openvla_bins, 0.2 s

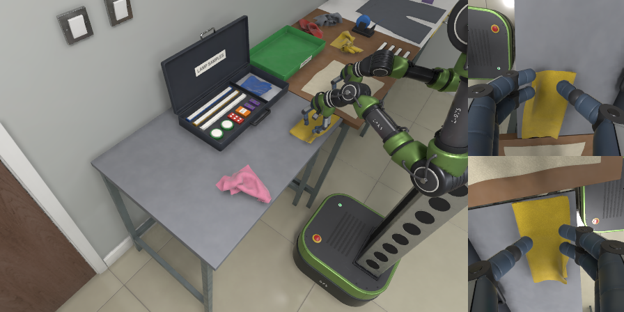R 452 -258 1319, -16 56 82, 70 64 -30, 30, tips 0 -24 145, 12 23 147, -12 23 147. L 301 -119 1192, -16 56 81, -77 -59 25, 24, tips 0 21 145, 12 -20 146, -12 -20 146. Base. Camera 1761, 5 -63 -77

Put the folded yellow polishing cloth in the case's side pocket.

122 132 129 125 141 142 130 128 119 128 128 137 128 128 137 128 120 131 121 127 126 122 50 128 128 128 128 128 128 128 128 128 128 128 128
